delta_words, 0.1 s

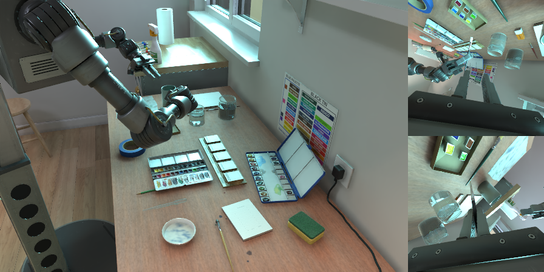R -122 642 1299, -12 54 84, -87 -46 17, 6. L -233 564 1431, 67 47 -57, 61 9 79, 26. Base. Camera 786, 0 53 85, 100 0 0

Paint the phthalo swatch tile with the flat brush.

R up 1 near 1 tipaway 0 close 6 L near 1 B500500550
